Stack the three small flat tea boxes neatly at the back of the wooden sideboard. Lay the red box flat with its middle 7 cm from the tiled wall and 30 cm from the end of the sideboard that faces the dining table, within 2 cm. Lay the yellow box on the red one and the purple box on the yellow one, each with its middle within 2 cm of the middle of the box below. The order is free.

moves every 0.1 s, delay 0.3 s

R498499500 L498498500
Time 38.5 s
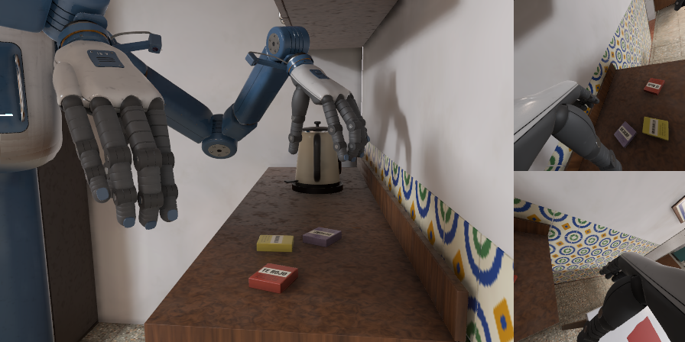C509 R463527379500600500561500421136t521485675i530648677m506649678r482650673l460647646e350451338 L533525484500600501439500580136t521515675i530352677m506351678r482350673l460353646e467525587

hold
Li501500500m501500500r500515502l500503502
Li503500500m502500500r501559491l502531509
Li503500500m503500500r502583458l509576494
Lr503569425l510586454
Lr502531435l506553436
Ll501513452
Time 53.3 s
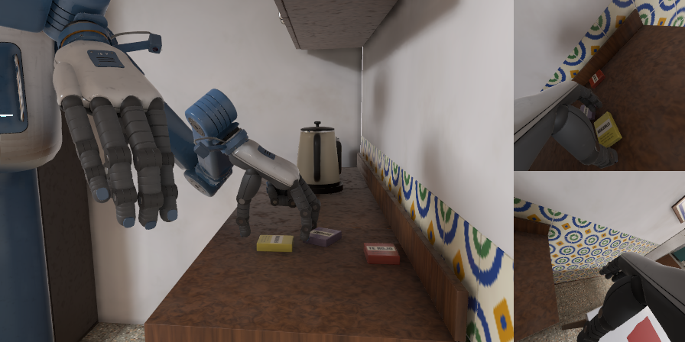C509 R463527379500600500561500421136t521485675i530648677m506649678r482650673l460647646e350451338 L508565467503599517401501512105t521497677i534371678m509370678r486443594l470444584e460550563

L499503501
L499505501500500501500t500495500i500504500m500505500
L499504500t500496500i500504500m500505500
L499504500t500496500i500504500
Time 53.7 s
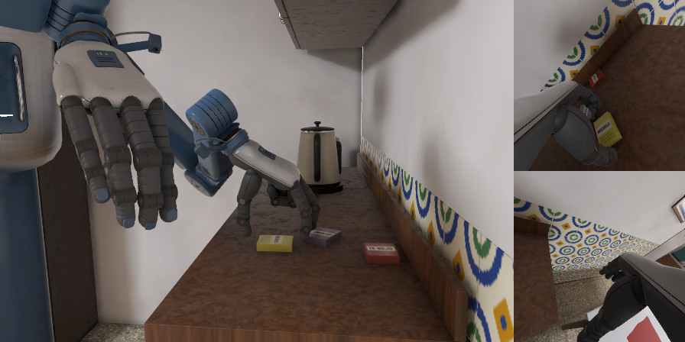C509 R463527379500600500561500421136t521485675i530648677m506649678r482650673l460647646e350451338 L508565467503598517401500513102t521495677i534372678m509372678r486443594l470444584e460550563

L498504500500499500500t500499500i499500500m500501500
L498504501t500495500i500502500m500502500r500500498l500500499
L498504500t500499500i500501500m500501500r500501500l500500501
L498505500t500499500i500501500r500501500
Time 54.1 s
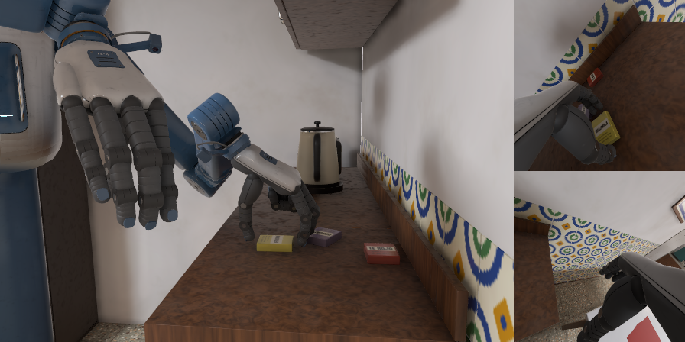C509 R463527379500600500561500421136t521485675i530648677m506649678r482650673l460647646e350451338 L509567467501598517401499512090t522489677i534378678m509379678r486443594l470444584e459550564

L498505500i500501500r500500501l500500501
L499505501
L499498500i500501500
L498498501
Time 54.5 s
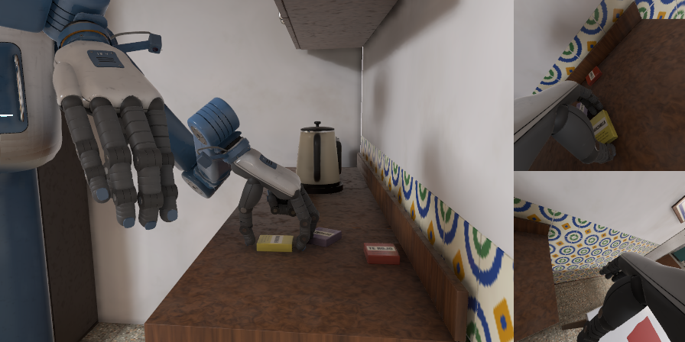C509 R463527379500600500561500421136t521485675i530648677m506649678r482650673l460647646e350451338 L509570467501598517401499512087t522487677i533379678m509380678r486444594l470444585e458551564

hold
hold
hold
hold
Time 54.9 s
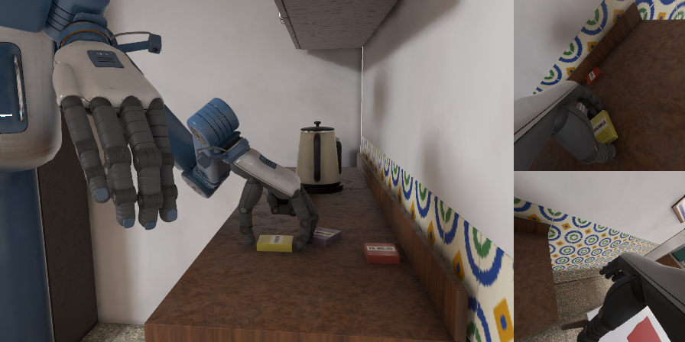C509 R463527379500600500561500421136t521485675i530648677m506649678r482650673l460647646e350451338 L509570467502598517401500512086t522487677i533380678m509380678r486443594l470444585e458551564

L499498500501500500500t500498500i500503500m500503500
Lt500494500i500506500m500506500
Lt500491500i500509500m500509500
Lt500490500i500505500m500505500
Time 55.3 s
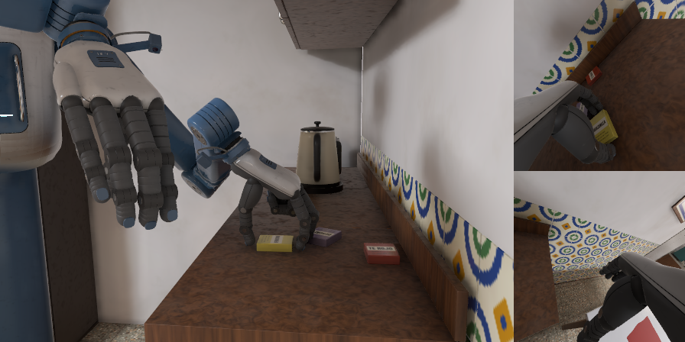C509 R463527379500600500561500421136t521485675i530648677m506649678r482650673l460647646e350451338 L508569467501598517401499512086t522487677i533380678m509380678r486443594l470444585e458551564

Lt500496500i500505500m500505500
L498497500t499500500i500501500m500501500
L498491500t500496499i500503499m500503499r500499497l500500498
L500484500500501500500t500491499i500504500m500504499r500500496l501500496
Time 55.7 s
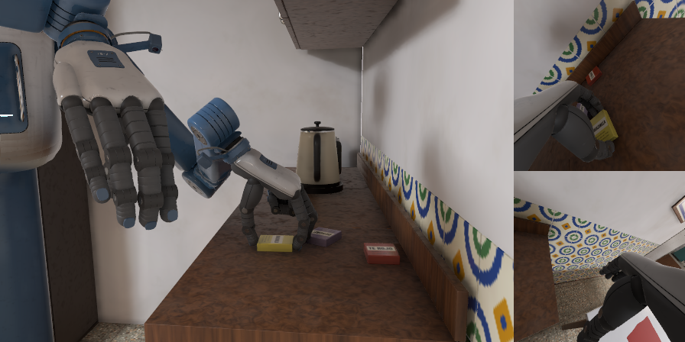C509 R463527379500600500561500421136t521485675i530648677m506649678r482650673l460647646e350451338 L509569467501598518401499512072t522480677i533387678m509387678r486443594l470444585e459551564

L505477498499507500500t501490499r500500496l501499496
L511474496499514500500t501489499i500505500m500506499r500500496l501499496
L518479495500521500500i499506499r500500496l501499496
L523487494499526500500r500500496
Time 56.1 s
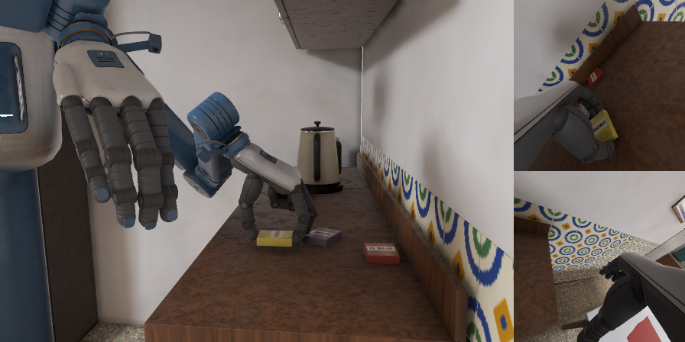C509 R463527379500600500561500421136t521485675i530648677m506649678r482650673l460647646e350451338 L509566467501598518401499513071t521480676i534388678m509388678r486443591l470444582e460551563

L524494494499529500500r500499496l500499497
L523496495498530500500r500499496l500499497
L522497495498530499500
L522498495497530499500i500505500r499499496l500499497
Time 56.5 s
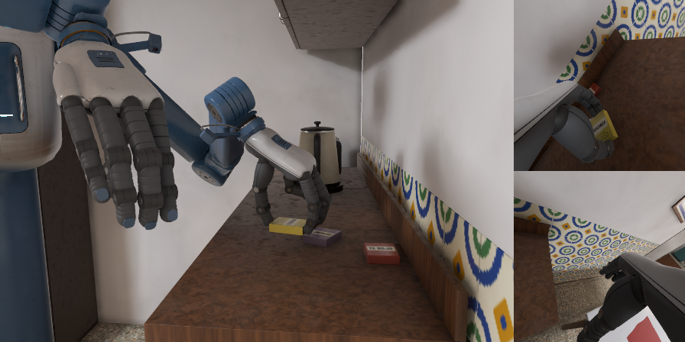C509 R463527379500600500561500421136t521485675i530648677m506649678r482650673l460647646e350451338 L517559464506598517410498543070t522480676i533389678m509389678r486443586l470443578e465543568

L522498495497530499500
L522498496497530500500
L522498496498530500500r500498499l500499499
L524497495498529499500
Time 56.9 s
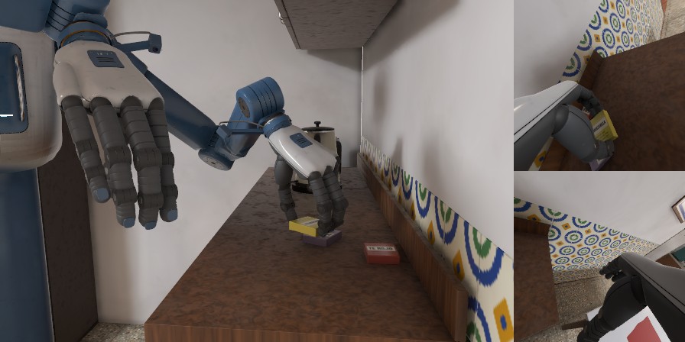C509 R463527379500600500561500421136t521485675i530648677m506649678r482650673l460647646e350451338 L527559461513598513437498577070t522480676i534389678m509389678r486442581l470442574e469533577

L525497494498529499500
L527498494498529500500r499498499
L530498493498526500500
L532498492498522500500e527480479
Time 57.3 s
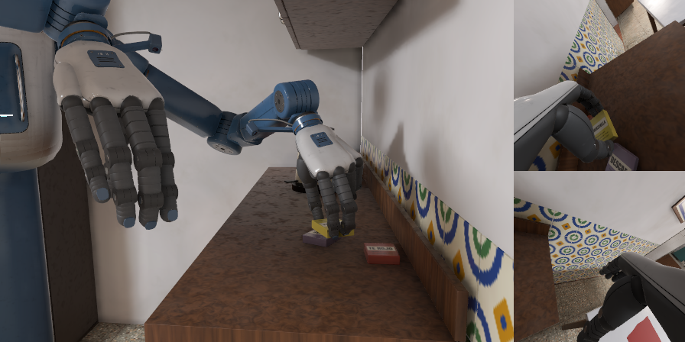C509 R463527379500600500561500421136t521485675i530648677m506649678r482650673l460647646e350451338 L536558458517598507475498597070t522480676i534389678m509389678r486440580l469440573e475522582

L533502492498515500500e524485477
L534508492499507500500e518498474
L525514494
L513515497
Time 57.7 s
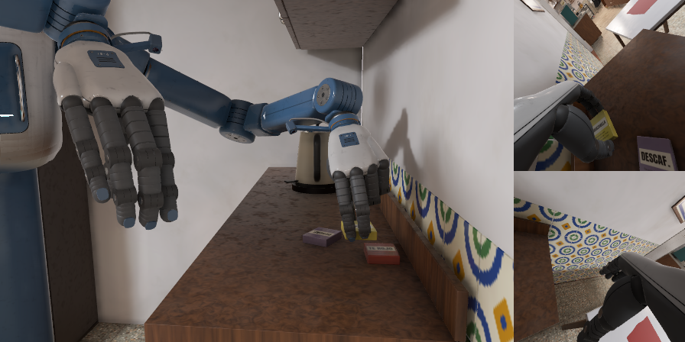C509 R463527379500600500561500421136t521485675i530648677m506649678r482650673l460647646e350451338 L549558454517599500510498599070t522480676i534389678m509389678r485439579l469440572e484513576

L502512500
L498507501
hold
L499500500
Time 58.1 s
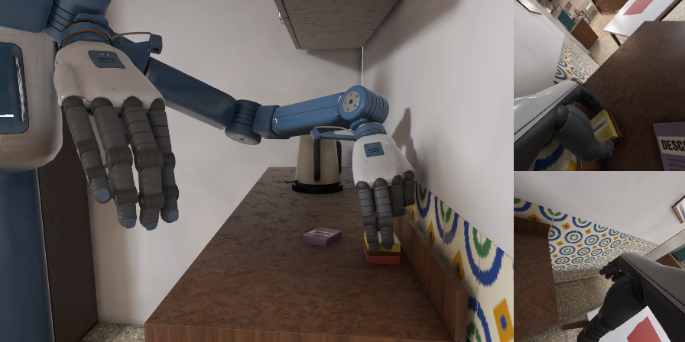C509 R463527379500600500561500421136t521485675i530648677m506649678r482650673l460647646e350451338 L558564452516599499514499599070t522480676i534389678m509389678r485439579l469440572e489513568

L499500500
hold
hold
Lt500495500i500503500m500503500
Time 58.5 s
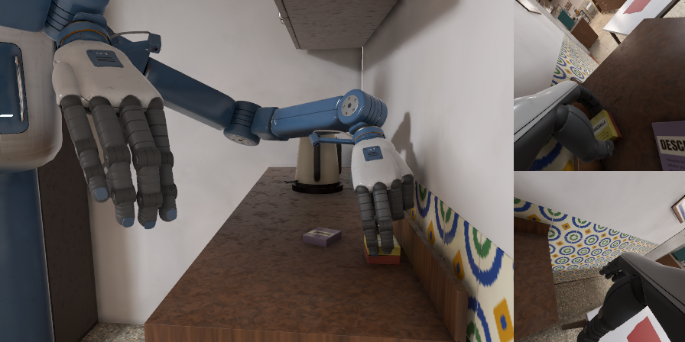C509 R463527379500600500561500421136t521485675i530648677m506649678r482650673l460647646e350451338 L558565452517599499513499599070t522480676i534389678m509389678r485439579l469440572e489514568

L498499500499500499500t500501500i500501500m500501500
Li500499500m500499500
hold
L499499501t501500500i500498500m500498500
Lt500501500
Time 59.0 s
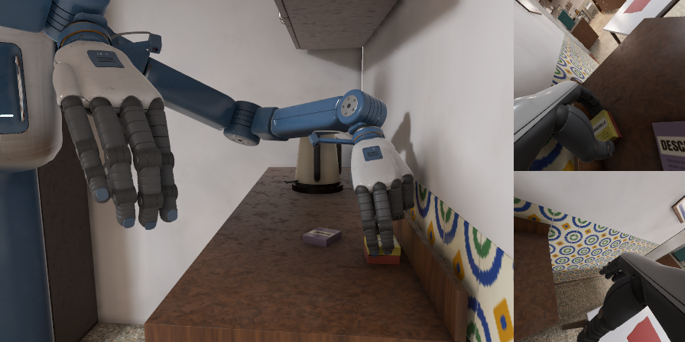C509 R463527379500600500561500421136t521485675i530648677m506649678r482650673l460647646e350451338 L558565452517598498513499599071t522481677i534389678m509389678r485439579l469440572e488514569

Lt500504500i500495500m500495500r500500501l500500501
L498497500t500508500i500492500m500492500r500501502l500500504
L498490500t500510500i500489500m500489500r500503508l501503507
L497481502500501500500t500510500i500489500m500489500r500502505l502505506
L489474511500504500500t500507500i500492500m499492500r500502509l501503506
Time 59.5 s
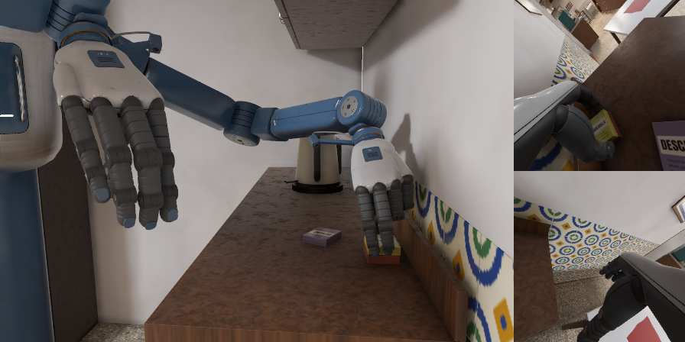C509 R463527379500600500561500421136t521485675i530648677m506649678r482650673l460647646e350451338 L558566452517598498513500599076t522483676i534386678m509386678r485439580l469440573e488514569

L480475522500507500500r500501507l501502504
L472486530500513500500t500502500r500501506l501500502e486505517
L469499534500517501500m500499500l501500502e481517514
L467509534500520501500e482516513
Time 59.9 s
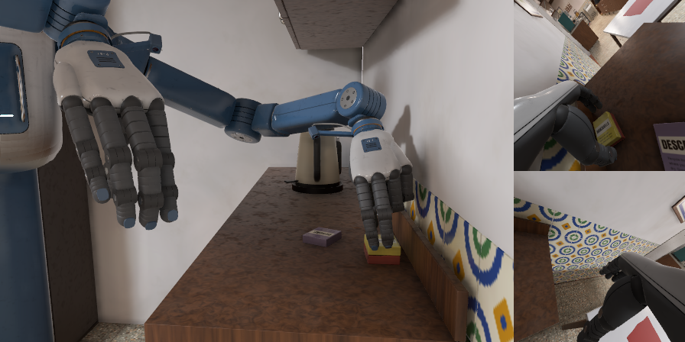C509 R463527379500600500561500421136t521485675i530648677m506649678r482650673l460647646e350451338 L557560453518598498516500599101t522495677i534372678m509372678r486442587l469445580e489511571

L469509533501520501500r500500501l500500502e486506514
L468508533501519501500
L469509533501517501500
L475513526502512502500
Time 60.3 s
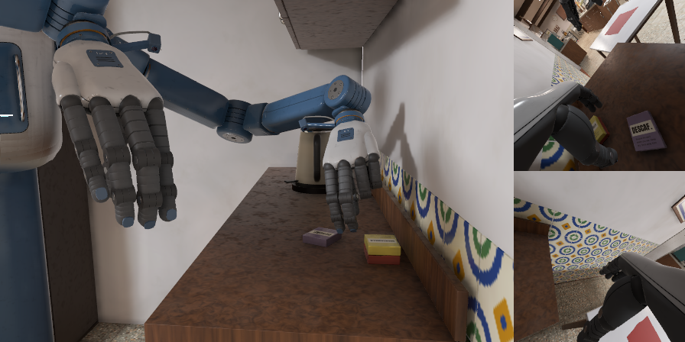C509 R463527379500600500561500421136t521485675i530648677m506649678r482650673l460647646e350451338 L545557466518598492537501593105t522497676i534371678m509371678r486443593l470445584e481513581

L484514516502506502500
L492510506
L497504502501501501500
hold
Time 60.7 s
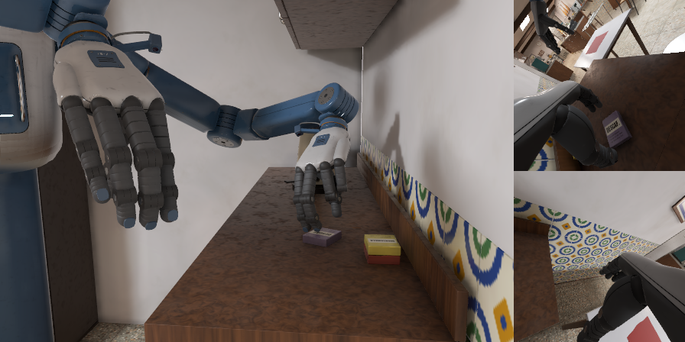C509 R463527379500600500561500421136t521485675i530648677m506649678r482650673l460647646e350451338 L534562479516598488557501582105t522497676i534371678m509370678r486443594l469445585e473517588

hold
hold
hold
L498498500
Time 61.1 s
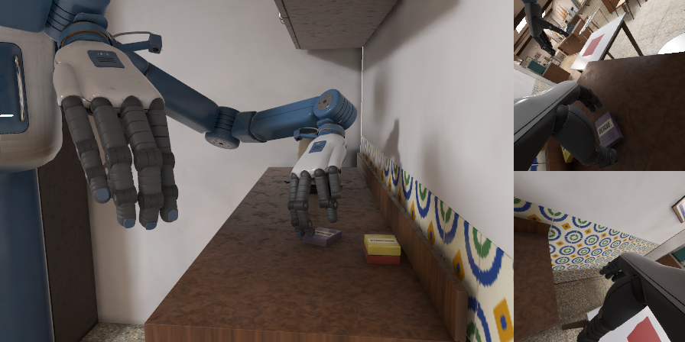C509 R463527379500600500561500421136t521485675i530648677m506649678r482650673l460647646e350451338 L533565480514598489559500581105t522497676i534371678m509370678r486443594l469445585e472518588

L497498500
hold
L498498500
hold
hold
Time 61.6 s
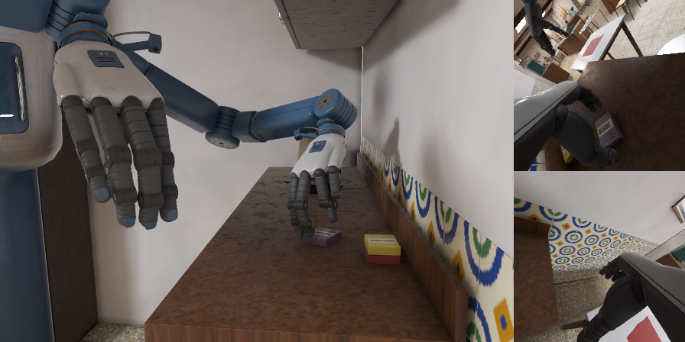C509 R463527379500600500561500421136t521485675i530648677m506649678r482650673l460647646e350451338 L533565480514598489559500581105t522497676i534371678m509370678r486443594l469445585e472518588

L498500500t500496500i500502500m500503500
L498502500t500494500i500505500m500505500
L498503501i500508500m500505500
L498503501t500495500i500503500m500505500
L498504501501500500500t500495500i500504500m500505500
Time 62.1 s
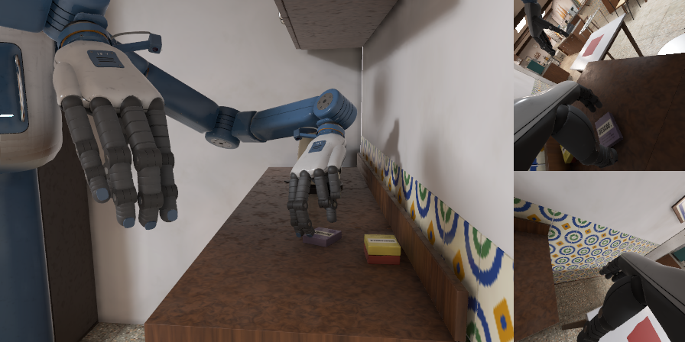C509 R463527379500600500561500421136t521485675i530648677m506649678r482650673l460647646e350451338 L532565480514598489559500581102t522495677i534372678m509372678r486443594l469445585e472518588

L498504500t500497500i500500499m500501500r500500499l501500500
L498504500t500493500i500503499m500503499r500500497l501499497
L498504500t500499500i500501500m500501500r501500500l501500500
L498504501r500500501
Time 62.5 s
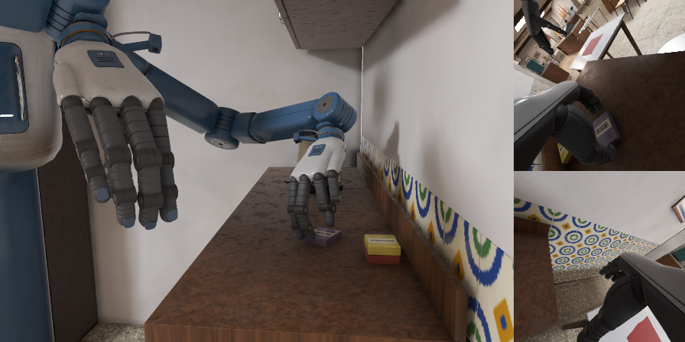C509 R463527379500600500561500421136t521485675i530648677m506649678r482650673l460647646e350451338 L532567481514598490559500581089t522488676i534378678m509379678r486443594l469445585e471518588

L499503501
L498503500
L498504500
L498503500
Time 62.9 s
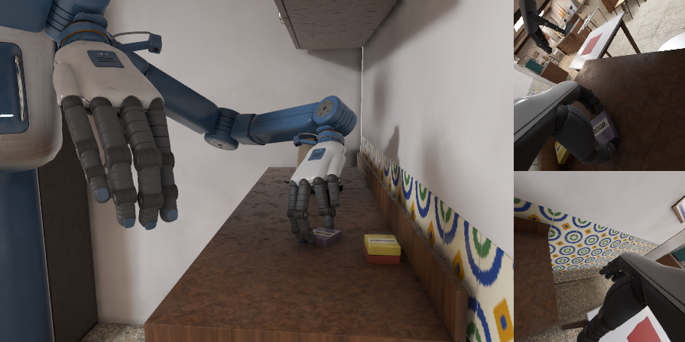C509 R463527379500600500561500421136t521485675i530648677m506649678r482650673l460647646e350451338 L532569481514599490559500581086t522486676i534380678m509379678r486443594l470445584e471519588

L499498500
L499498500
hold
hold
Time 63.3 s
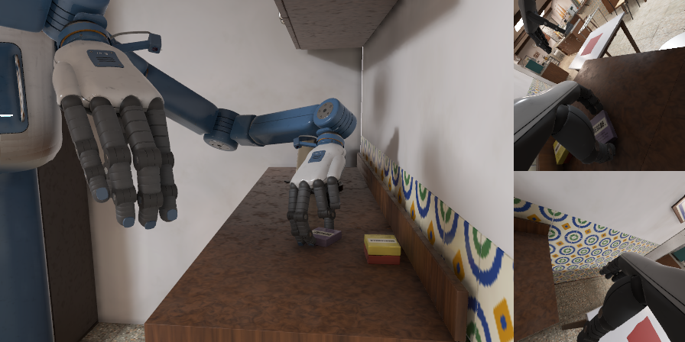C509 R463527379500600500561500421136t521485675i530648677m506649678r482650673l460647646e350451338 L532570480514599489559500581086t522487676i534380678m509379678r486443594l470445585e471520588

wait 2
Lt500498500i500502500m500502500
Lt500494500i500505500m500506500
L498498501t500491500i500509500m500509500
Lt500495500i500510500m500505500
Lt500496500i500505500m500505500
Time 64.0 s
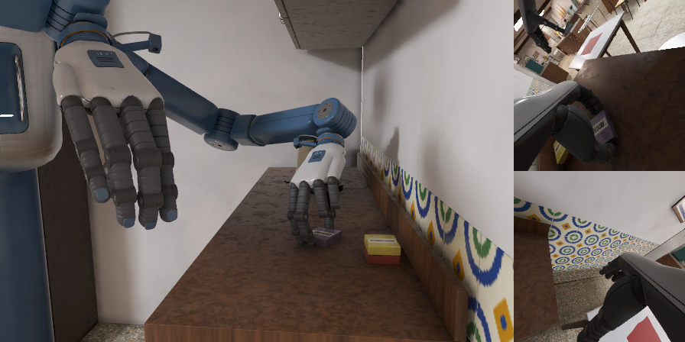C509 R463527379500600500561500421136t521485675i530648677m506649678r482650673l460647646e350451338 L532570480514599490559500581085t522487676i534380678m509380678r486443594l470445585e471519588

L499497500t500498500i499500500m500501500
L499490500t500494500i500501500m500502500r500500497l500499498
L499482499t500490499i500503499m500503499r500500496l501500496
L502470496500495500500t500490499m500504499r500500496l501499496
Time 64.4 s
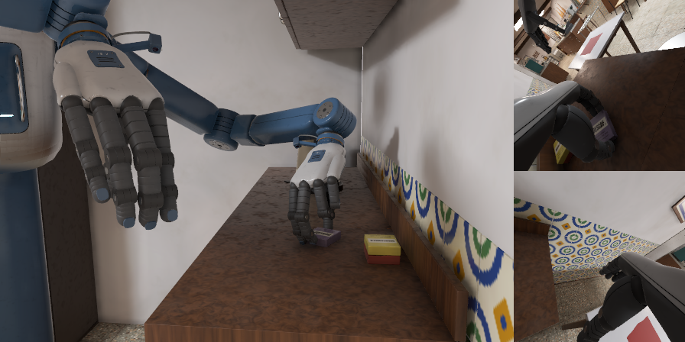C509 R463527379500600500561500421136t521485675i530648677m506649678r482650673l460647646e350451338 L532570481514599490559500581072t522481677i534388678m509387678r486443594l470445585e471519588

L506465491500489500500t500489499i499506500m500506499r500500496l501499496
L514469483500483500500r500500496l501499496
L519481476500481500500r500499496
L524491473500481500500t501490499r500499496l500499497
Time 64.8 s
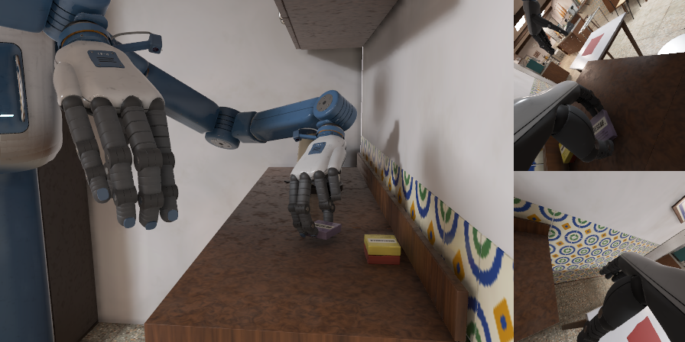C509 R463527379500600500561500421136t521485675i530648677m506649678r482650673l460647646e350451338 L533564480514599490557500582071t522479677i534387678m509387678r486443590l470444581e472518588

L526494472499481499500i500505499r500499496l500499497
L526495471499483498500e520485486
L526495470499486498500r499499496l500499497e523481484
L525498471498490498500e521489479
